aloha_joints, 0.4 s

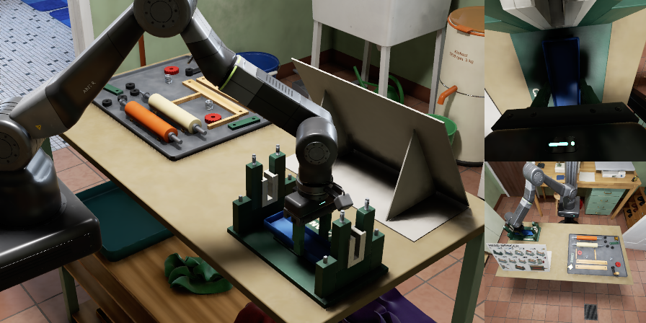R joints 42 57 66 -1 57 48, 471 -453 35, -1 0 -100, -100 -2 1, 55. Torso joints 499. Base. Camera -288 -1275 890, 50 70 -51, 81 -59 -1
[0.725, 0.989, 1.160, -0.009, 0.995, 0.830, 0.50, 0.499, 0.000, 0.000, 0.000]

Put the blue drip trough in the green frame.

[0.724, 0.994, 1.161, -0.009, 0.990, 0.831, 0.64, 0.499, 0.000, 0.000, 0.000]
